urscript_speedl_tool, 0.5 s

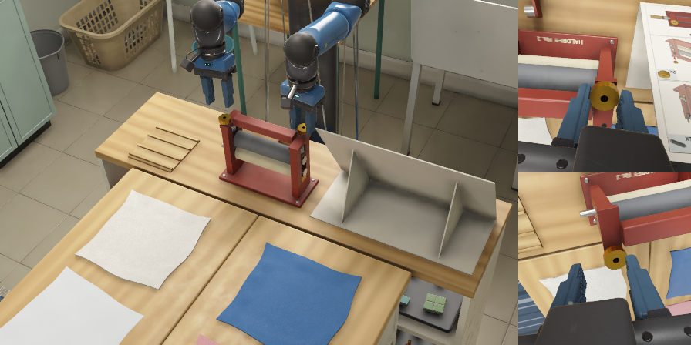R -176 1096 1435, 4 98 -19, 88 -12 -47, 46. L 32 1129 1356, 0 100 0, 81 0 -59, 31. Base. Camera 1342, -5 69 73, 100 7 0

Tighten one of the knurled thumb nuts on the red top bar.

speedl(in_tool([-0.017, 0.027, 0.051, 0.14, 0.13, -0.52]), a=5) # right
rq_move(131) # right
speedl(in_tool([0.000, 0.000, 0.000, 0.00, 0.00, 0.00]), a=5) # left
rq_move(191) # left
set_base([0.000, 0.000, 0.000])
